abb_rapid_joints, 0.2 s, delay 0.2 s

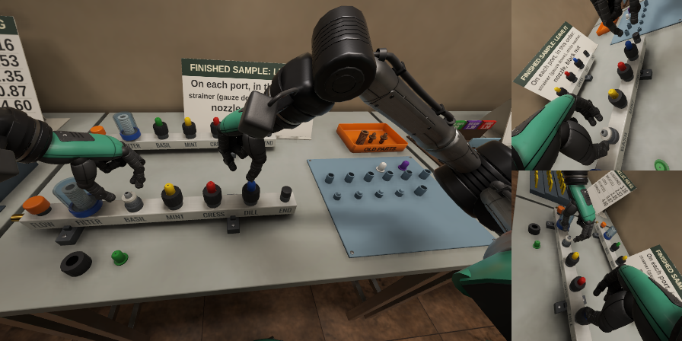R joints 71 54 -42 137 73 -90 37, 393 -97 167, 0 0 -100, 82 57 0, 13, tips 15 27 125, 15 67 125, 7 43 74, -10 40 66, -22 39 60. L joints 126 61 -115 119 104 -46 -5, 464 118 109, 0 -1 -100, -54 84 -1, 34, tips 15 -22 124, 24 -72 126, 6 -71 125, -10 -40 65, -22 -40 58. Torso joints 220. Base. Head -19 36. Camera 149 -29 408, 67 -26 -69, -32 -95 5
T_ROB_R: MoveAbsJ [71.2,53.5,-42.2,137.4,72.9,-90.2,37.5], vmax, fine, tool0;
T_ROB_R: g_MoveTo 12.7;
T_ROB_R: Set_thumb [15.1,27.3,124.6];
T_ROB_R: Set_index [15.3,66.8,125.1];
T_ROB_R: Set_middle [6.6,43.2,73.8];
T_ROB_R: Set_ring [-10.2,39.9,65.9];
T_ROB_R: Set_little [-21.7,38.7,59.8];
T_ROB_L: MoveAbsJ [125.8,61.3,-114.5,118.8,104.3,-46.2,-4.7], vmax, fine, tool0;
T_ROB_L: g_MoveTo 33.8;
T_ROB_L: Set_thumb [15.4,-22.4,124.2];
T_ROB_L: Set_index [24.0,-71.6,125.7];
T_ROB_L: Set_middle [6.4,-70.9,125.0];
T_ROB_L: Set_ring [-10.1,-39.8,65.4];
T_ROB_L: Set_little [-22.1,-40.4,57.7];
Set_torso [220.1];
Set_base [0.0,0.0,0.0];
Set_head [-18.9,35.5];

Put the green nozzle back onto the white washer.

T_ROB_R: MoveAbsJ [71.3,53.5,-42.2,137.4,72.9,-90.2,37.5], vmax, fine, tool0;
T_ROB_R: Set_thumb [15.0,26.8,124.6];
T_ROB_R: Set_index [15.2,66.6,125.1];
T_ROB_R: Set_middle [6.6,43.3,73.9];
T_ROB_R: Set_ring [-10.3,39.9,65.8];
T_ROB_R: Set_little [-21.4,38.7,59.8];
T_ROB_L: MoveAbsJ [127.7,69.0,-113.8,126.3,102.9,-49.3,-3.5], vmax, fine, tool0;
T_ROB_L: g_MoveTo 33.9;
T_ROB_L: Set_thumb [15.5,-22.4,124.2];
T_ROB_L: Set_index [23.9,-72.0,125.7];
T_ROB_L: Set_middle [6.3,-70.5,125.0];
T_ROB_L: Set_ring [-10.1,-39.8,65.6];
T_ROB_L: Set_little [-21.1,-39.4,58.8];
